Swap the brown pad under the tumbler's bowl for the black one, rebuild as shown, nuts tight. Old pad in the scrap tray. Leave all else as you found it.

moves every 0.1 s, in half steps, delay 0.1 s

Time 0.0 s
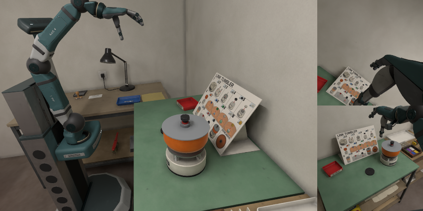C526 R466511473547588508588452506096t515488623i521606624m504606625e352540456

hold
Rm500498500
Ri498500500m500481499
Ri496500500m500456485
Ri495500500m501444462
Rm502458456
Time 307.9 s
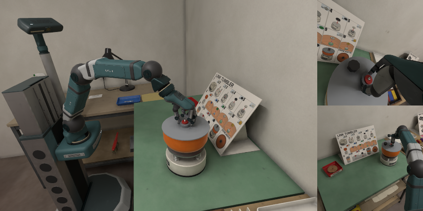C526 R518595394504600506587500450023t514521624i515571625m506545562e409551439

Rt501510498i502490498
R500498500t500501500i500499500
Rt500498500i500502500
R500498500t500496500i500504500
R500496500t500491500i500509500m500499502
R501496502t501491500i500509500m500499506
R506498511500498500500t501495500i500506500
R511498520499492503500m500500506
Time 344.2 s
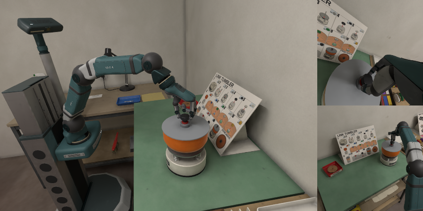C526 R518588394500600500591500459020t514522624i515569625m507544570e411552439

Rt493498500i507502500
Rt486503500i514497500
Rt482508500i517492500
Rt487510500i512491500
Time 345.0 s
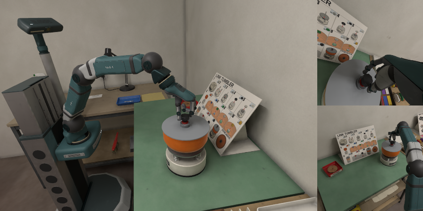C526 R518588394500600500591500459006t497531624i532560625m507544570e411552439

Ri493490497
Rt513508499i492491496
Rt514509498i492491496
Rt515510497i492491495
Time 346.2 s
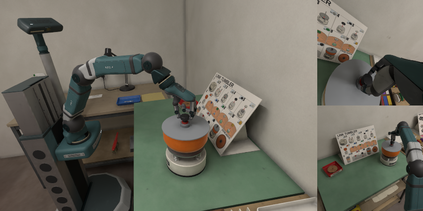C526 R518588394500600500591500459021t515521624i515570625m507544570e411552439

Rt488501500i511499500
Rt483506500i517494500
Rt484509500i515492500
Rt492510500i507491500
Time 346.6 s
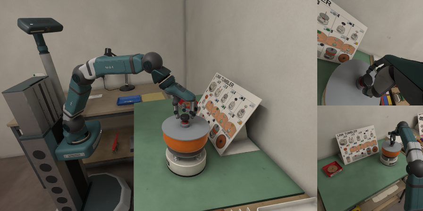C526 R518588394500600500591500459020t501522624i529569625m507544570e411552439

Rt502512500i498488498
Rt510515499i492486496
Rt513510500i493489497
Ri493490497
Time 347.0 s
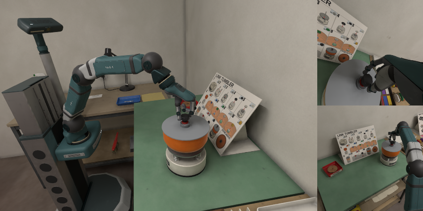C526 R518588394500600500591500459006t498531624i532560625m507544570e411552439

Rt513508500i493490497
Rt513509498i492490496
Rt514509498i492490496
Rt515510497i492490496
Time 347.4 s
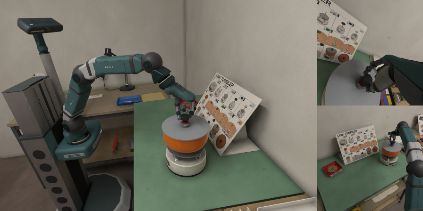C526 R518588394500600500591500459011t501528625i528563626m507544570e411552439

Rt515512496i492489495
Rt514513496i493488495
Rt512515496i494487496
Rt505500500i495501500
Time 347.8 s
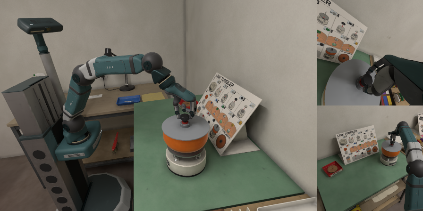C526 R518588394500600500591500459018t511523624i519567625m507544570e411552439

Rt503498500i498503500
Rt502496500i500505500
Rt499497500i503504500
Rt492499500i509501500
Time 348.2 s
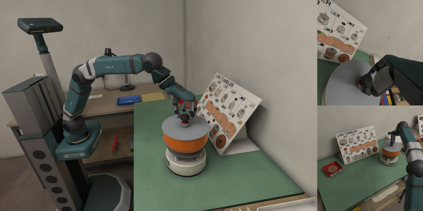C526 R518588394500600500591500459023t515520625i515571625m507544570e411552439

Rt484504500i515496500
Rt482508500i516492500
Rt488510500i510491500
Rt499512500i502489499
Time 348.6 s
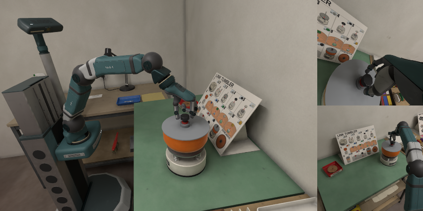C526 R518588394500600500591500459018t497523625i532567626m507544570e411552439

Rt508514499i494487497
Rt512515499i492486496
Rt513509500i493490497
Rt513507499i493490496
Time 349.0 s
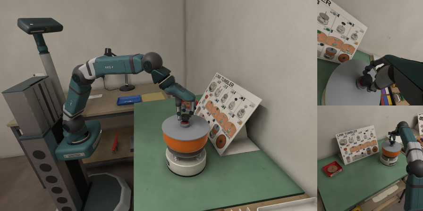C526 R518588394500600500591500459005t498532624i532560625m507544570e411552439

Rt513507499i492491496
Rt514509498i492491496
Rt514510497i491491496
Rt515511497i491490496
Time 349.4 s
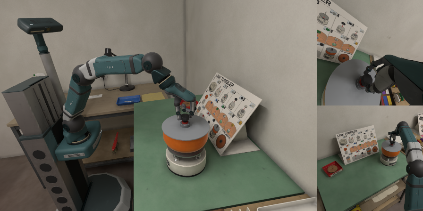C526 R518588394500600500591500459012t502527625i527563625m507544570e411552439

Rt515513497i492489496
Rt513514496i494488496
Rt511515496
Rt504499499i497502500
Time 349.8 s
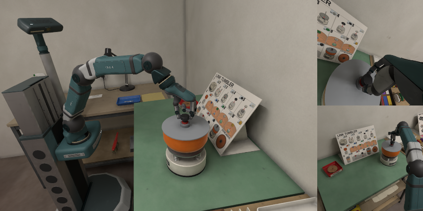C526 R518588394500600500591500459018t512523625i517567625m507544570e411552439

Rt502496500i499505500
Ri500505500
Rt495498500i506503500
Rt487502500i513498500
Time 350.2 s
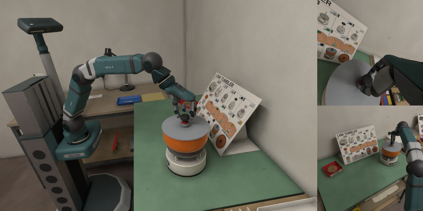C526 R518588394500600500591500459024t515520625i515572625m507544570e411552439

Rt482507500i517493500
Rt484509500i513492500
Rt494511499i505490499
Rt505513499i497488498
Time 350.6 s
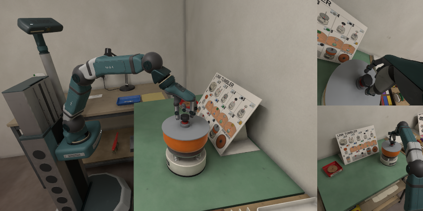C526 R518588394500600500591500459015t495525625i533566626m507544570e411552439

Rt511515499i492485497
Rt513509500i493489497
Ri493490497
Rt513508499i493491496
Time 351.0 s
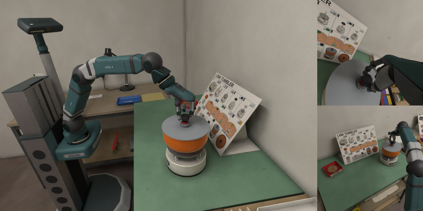C526 R518588394500600500591500459007t498531624i531560626m507544570e411552439

Rt514509498i492491495
Rt515509497i492491495
Rt515510497i492490496
Rt515512497i492489496
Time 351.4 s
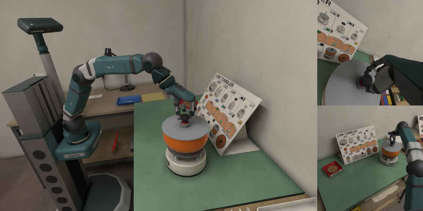C526 R518588394500600500591500459013t503526624i526564625m507544570e411552439

Rt514513496i493488496
Rt512515496i495487496
Rt505500500i496501500
Rt503497500i498504500
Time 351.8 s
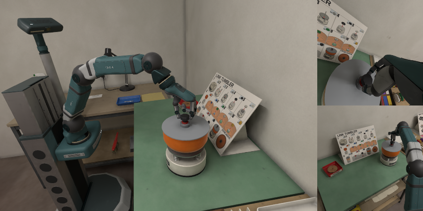C526 R518588394500600500591500459018t513523624i516567625m507544570e411552439

Rt502496500i500505500
Rt498497500i503503500
Rt490500500i510500500
Rt484505500i516495500
